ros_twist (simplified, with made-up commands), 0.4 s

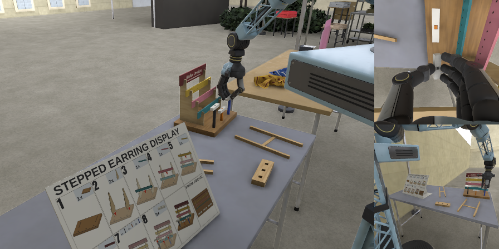R 906 -129 133, 5 5 -100, 84 54 6, 11, tips 0 -15 173, 30 18 179, 0 19 179, -30 20 179. Base. Camera -296 690 662, 81 -39 -44, -43 -90 1

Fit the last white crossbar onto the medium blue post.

twist: {linear: {x: 0.000, y: -0.001, z: -0.006}, angular: {x: -0.01, y: -0.02, z: -0.01}}
gripper: {position: 0.000}
thumb: {thumb_x: 0.000, thumb_y: 0.000, thumb_z: 0.000}
index: {index_x: 0.000, index_y: 0.000, index_z: 0.000}
middle: {middle_x: 0.000, middle_y: 0.000, middle_z: 0.000}
ring: {ring_x: 0.000, ring_y: 0.000, ring_z: 0.000}
cmd_vel: {linear: {x: 0.000, y: 0.000}, angular: {z: 0.000}}
